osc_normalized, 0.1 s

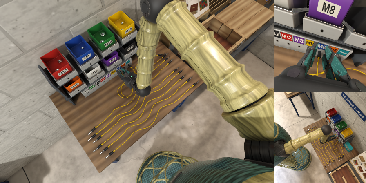R 763 -268 77, 92 -9 -39, -10 -99 -1, 24. Camera 306 33 984, 29 -28 -92, -72 -70 -2

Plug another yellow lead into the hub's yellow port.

[-0.034, 0.059, 0.032, -0.001, 0.008, 0.071, 0.56]
